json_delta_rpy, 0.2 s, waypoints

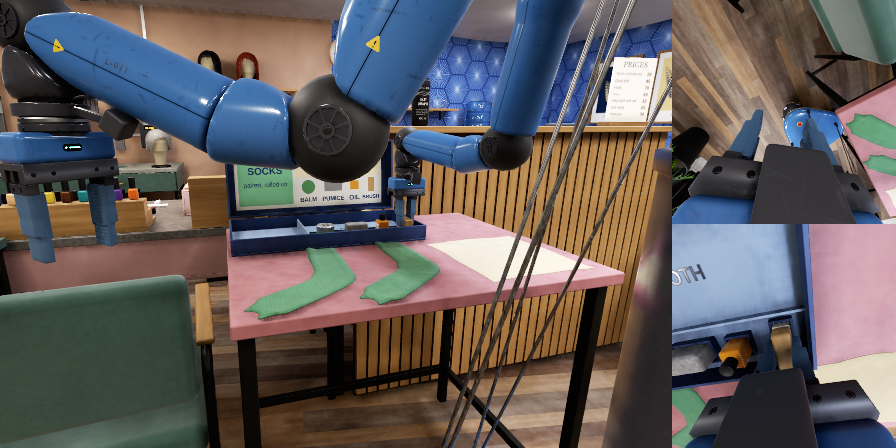R 398 -439 51, 0 0 -100, -71 -70 0, 23. L 529 365 182, 0 0 -100, 0 -100 0, 58. Base. Camera 67 591 309, 46 -85 -25, -88 -47 0

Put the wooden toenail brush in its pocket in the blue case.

{"right": {"position": {"x": 0.3, "y": 0.0, "z": -9.4}, "rotation": {"roll": 0.0, "pitch": -0.1, "yaw": 0.0}, "grip": 0.18}, "left": {"position": {"x": 0.0, "y": 0.0, "z": -0.3}, "grip": 0.39}, "base": {"forward": -0.1, "left": 0.1, "turn_left": 0.0}}
